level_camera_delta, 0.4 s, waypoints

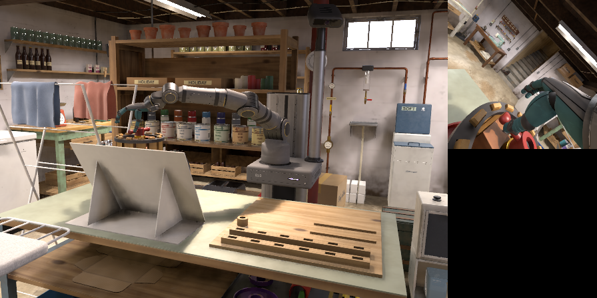R -375 165 1483, -40 91 8, -90 -41 17, 67, tips 13 3 105, 18 83 105, 3 82 105. Base. Camera 461, 0 17 99, 100 -1 0

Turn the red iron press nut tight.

R544423519500500500513t500472490i500523489m500520492 B500501500
